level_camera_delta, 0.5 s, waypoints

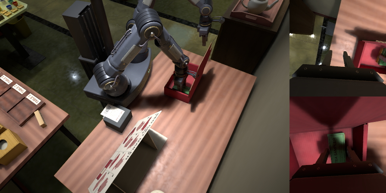R 167 917 672, 12 99 -7, -49 0 -87, 59. L 327 793 933, 16 99 -7, -41 0 -91, 36. Base. Camera 955, -6 83 56, 100 7 0

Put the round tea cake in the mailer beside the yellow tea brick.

R455412439500523499551 L500500500500500500500 B500500500
